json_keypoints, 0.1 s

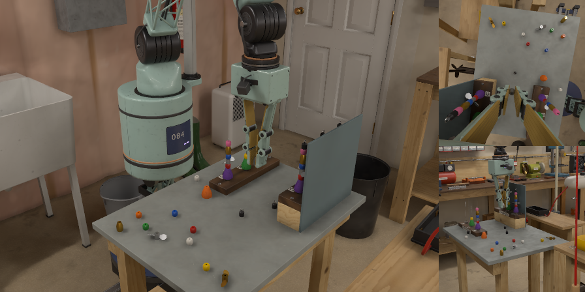R 699 -229 164, 2 -1 -100, -100 0 -2, 15. Camera 1332 -1043 682, -62 66 -43, 73 69 1
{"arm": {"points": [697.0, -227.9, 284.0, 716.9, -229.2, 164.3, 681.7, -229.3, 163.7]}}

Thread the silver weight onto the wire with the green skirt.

{"arm": {"points": [660.2, -194.0, 296.8, 675.7, -193.7, 176.7, 644.2, -193.8, 176.8]}}
